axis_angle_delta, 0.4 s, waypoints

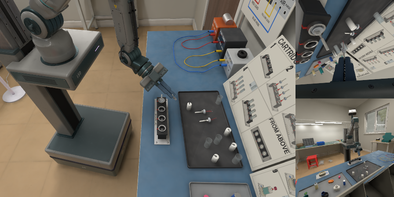R 579 -94 115, 80 -35 -48, 56 71 43, 1. Base. Camera 617 -579 652, -18 63 -76, 97 22 -4

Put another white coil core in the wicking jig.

position: -3.9 -1.6 -0.1; rotation: -0.94 0.29 0.16 25.5; gripper: 0.0
base: 0.0 0.0 0.0
